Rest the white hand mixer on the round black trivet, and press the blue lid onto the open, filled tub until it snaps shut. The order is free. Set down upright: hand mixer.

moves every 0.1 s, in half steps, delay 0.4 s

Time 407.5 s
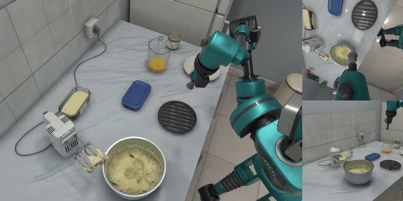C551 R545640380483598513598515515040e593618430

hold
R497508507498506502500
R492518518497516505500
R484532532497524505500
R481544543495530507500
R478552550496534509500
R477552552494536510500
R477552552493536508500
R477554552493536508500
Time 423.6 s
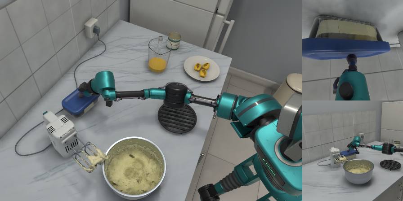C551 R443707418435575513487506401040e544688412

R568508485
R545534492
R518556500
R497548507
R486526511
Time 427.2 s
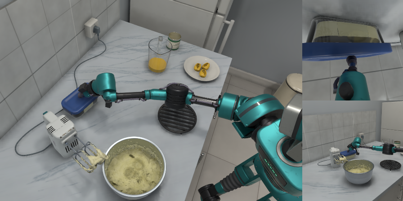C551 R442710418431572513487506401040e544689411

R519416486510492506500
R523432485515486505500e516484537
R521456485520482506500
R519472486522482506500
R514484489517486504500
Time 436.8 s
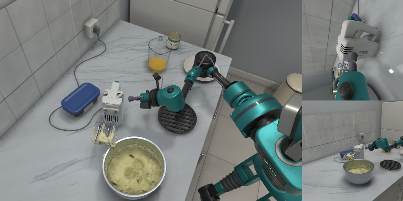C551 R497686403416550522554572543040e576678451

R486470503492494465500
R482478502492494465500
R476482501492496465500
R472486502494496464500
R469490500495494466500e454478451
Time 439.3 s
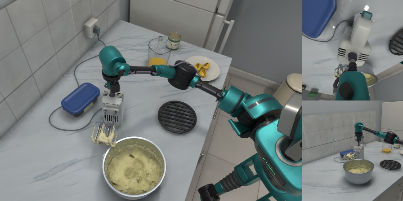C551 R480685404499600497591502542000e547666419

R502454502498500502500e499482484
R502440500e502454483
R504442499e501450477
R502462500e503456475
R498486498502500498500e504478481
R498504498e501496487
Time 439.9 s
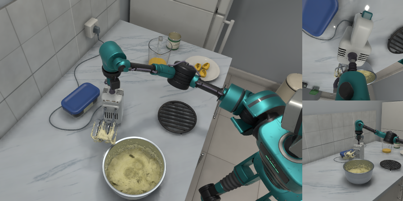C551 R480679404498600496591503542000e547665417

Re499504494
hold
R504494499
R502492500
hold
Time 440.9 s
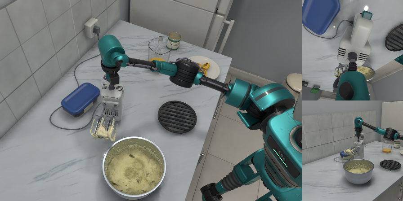C551 R481674404499600497591502542000e548657414

R588492501e556498580
R595494502500496498500e561496575
R597492504498492498500
R597492504500488498500
R597492502500484500500
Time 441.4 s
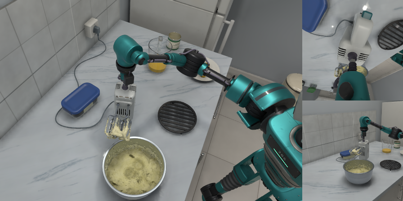C551 R497673404499600497591502542000e558658433

R597492502500482500500
R597492502500482500500
R595494502498484500500
R595494502498484500500
R589500503500484498500
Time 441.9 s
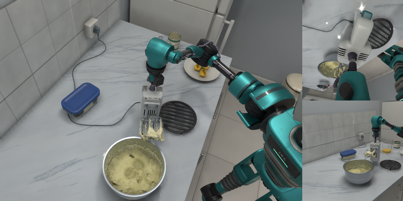C551 R524673405500600497585502553000e575659448

R576508502500488498500
R551516501500492500500
R527520500
R510518500
R504514501
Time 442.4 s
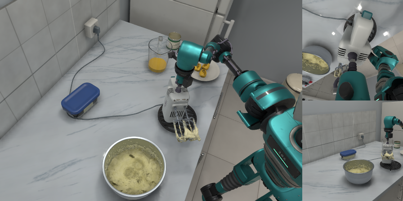C551 R548675405500600496576502565000e591659457

hold
R500498500
hold
hold
R502502500500500500530
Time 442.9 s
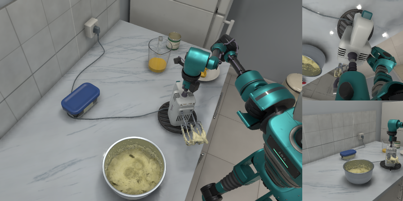C551 R551680406500600496575503566000e596660459

hold
hold
hold
hold
R500486500
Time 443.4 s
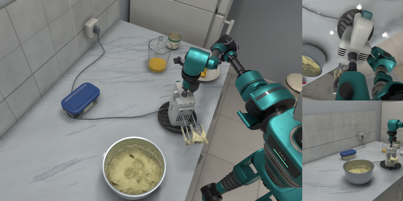C551 R551680406500600496575503566000e596660459

R498466500
R492454502501500506500
R485452505505500513500
R475456507509500523500
R467462509510502528500
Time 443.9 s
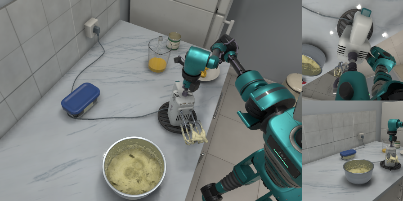C551 R551678406500600496575502566040e596660459

R461468510511502530500
R458472513511500532500
R458474513511500532500
R457474511511500532500
R457474511511500532500
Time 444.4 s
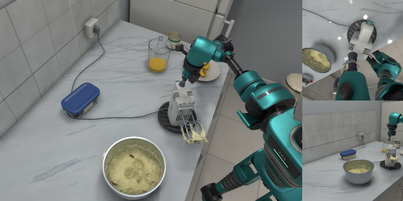C551 R545666407482598503574512566040e590659457

R458474513511500532500
R462476512510500528500
R467480509507502523500
R479486505503502516500
hold
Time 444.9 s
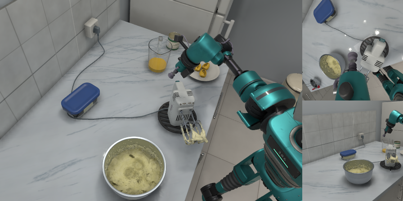C551 R532658411451586513568528568040e588659456

hold
hold
hold
hold
hold
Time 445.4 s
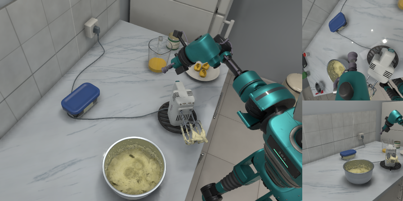C551 R527655412441579516565534568040e588659456

hold
hold
hold
hold
hold
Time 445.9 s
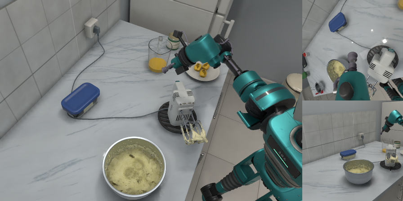C551 R527655412441579516565534568040e588659456

hold
hold
hold
hold
hold
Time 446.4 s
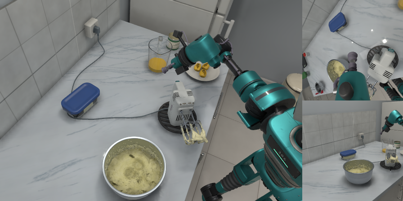C551 R527655412441579516565534568040e588659456

done
